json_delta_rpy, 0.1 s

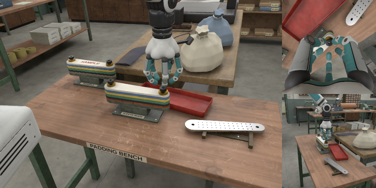R 547 -311 962, 0 0 -100, -92 40 0, 38, tips 0 -27 147, 26 -8 147, 16 22 147, -16 22 146, -25 -8 147. Base. Camera -136 -369 1333, 83 17 -53, 16 -99 -6

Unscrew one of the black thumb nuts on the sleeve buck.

{"arm": {"position": {"x": -0.1, "y": -0.1, "z": -7.0}}}
